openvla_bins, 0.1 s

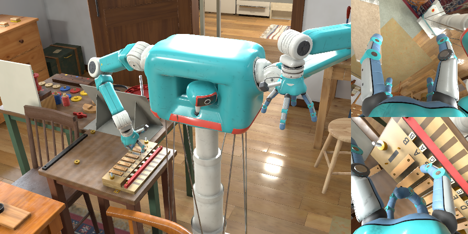R -195 153 1932, 20 66 73, -41 73 -55, 71, tips 0 -102 103, 38 0 125, 0 -17 79, -39 0 125. L 332 -9 1179, 6 87 50, -89 -18 41, 126, tips 0 73 123, 73 0 123, 0 -73 123, -73 0 123. Base. Camera 1162, -6 -86 -50

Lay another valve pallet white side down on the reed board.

128 130 129 128 128 128 144 128 128 128 128 128 128 128 128 128 128 128 128 128 128 128 128 128 128 255 128 128 128 128 128 128 128 128 128 128 128 128 128 128 128
